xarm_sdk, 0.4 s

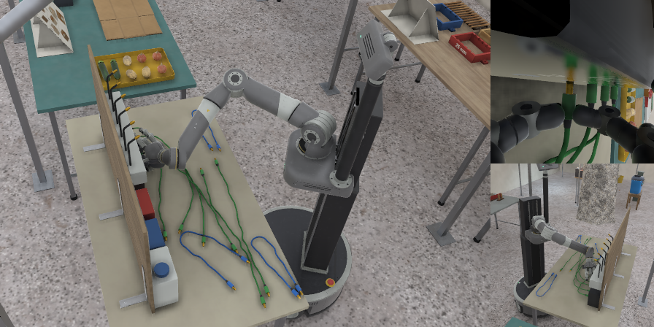R 796 69 862, 72 -45 -52, 30 -47 83, 7, tips 0 -20 158, 30 95 176, 0 10 161, -30 95 176. Base. Camera 231 1498 2454, 5 -68 -73, -98 -17 9
arm.set_servo_cartesian([795.9, 69.2, 862.1, 122.2, -11.9, 50.7])
arm.set_gripper_position(38)
arm.move_thumb(0.0, -20.0, 157.9)
arm.move_index(30.3, 94.9, 176.3)
arm.move_middle(0.0, 10.1, 161.1)
arm.move_ring(-30.3, 94.6, 176.4)
base.move(0.0, 0.0, 0.0)

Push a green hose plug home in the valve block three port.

arm.set_servo_cartesian([800.4, 75.0, 863.7, 122.2, -11.9, 50.8])
arm.set_gripper_position(0)
arm.move_thumb(0.0, -7.0, 150.9)
arm.move_index(30.3, 93.9, 176.4)
arm.move_middle(0.0, -9.9, 148.1)
arm.move_ring(-30.3, 93.7, 176.5)
base.move(-0.1, 0.0, 0.0)
